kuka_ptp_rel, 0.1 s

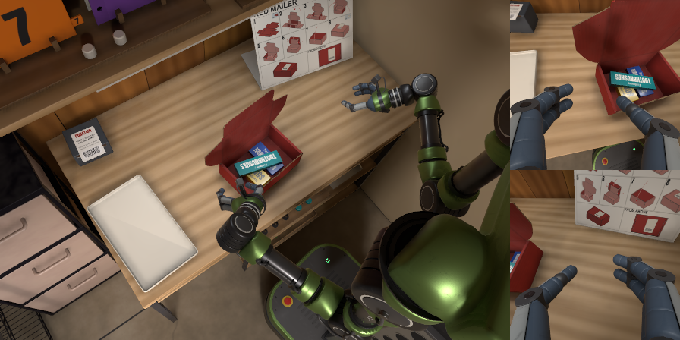R joints 42 -9 110 62 -100 36, 483 -352 996, 76 7 -64, 9 -100 0, 52, tips 0 -35 146, 12 34 147, -12 35 147. L joints 14 -13 118 57 -93 48, 487 171 1002, 66 -24 -71, -34 -94 0, 63, tips 0 40 145, 12 -39 147, -12 -40 146. Torso joints 745. Base. Camera 188 493 2094, 26 -34 -90, -68 -73 8

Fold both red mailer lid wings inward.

R: PTP_REL {A1 -1.59, A2 3.06, A3 -3.53, A4 2.00, A5 -3.62, A6 -2.88}
R: GRIP(52.5)
L: PTP_REL {A1 3.18, A2 3.53, A3 -4.14, A4 3.21, A5 -4.82, A6 -5.53}
L: GRIP(60.4)
L: SET_thumb({thumb_x 0.0, thumb_y -2.3, thumb_z 0.0})
L: SET_index({index_x 0.0, index_y 2.3, index_z -1.0})
L: SET_middle({middle_x 0.0, middle_y 2.2, middle_z 0.0})
